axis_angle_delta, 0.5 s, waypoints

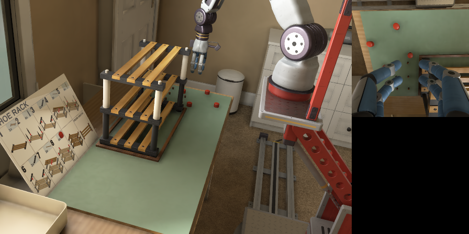R 576 -270 216, 0 0 -100, 0 100 0, 34, tips 19 -25 146, 18 25 146, -18 25 147, -18 -25 147. Base. Camera 331 1356 855, 17 -86 -49, -96 -25 11

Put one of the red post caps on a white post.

position: -0.4 0.0 -17.1; rotation: -0.55 -0.73 -0.40 0.2; gripper: 3.4; thumb: 0.0 0.0 0.0; index: 0.0 0.1 0.0; middle: 0.0 -0.1 0.0; ring: 0.0 0.0 0.0
base: 0.0 0.0 0.0
